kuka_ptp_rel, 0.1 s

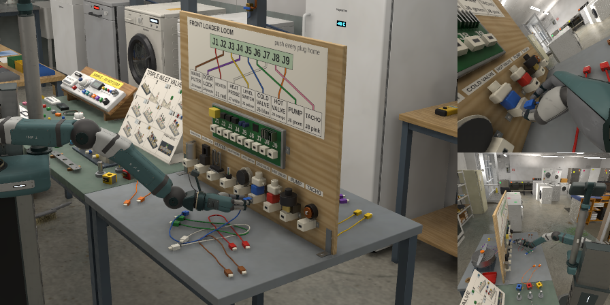R joints -73 81 52 -36 85, 284 827 77, -34 93 -16, 94 34 -2, 13, tips 15 27 124, 16 66 125, 6 44 76. Torso joints 668. Base. Camera 2342 229 995, -91 24 -33, 26 97 -1

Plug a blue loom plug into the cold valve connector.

GRIP(12.9)
SET_middle({middle_x 0.2, middle_y -0.8, middle_z -1.1})
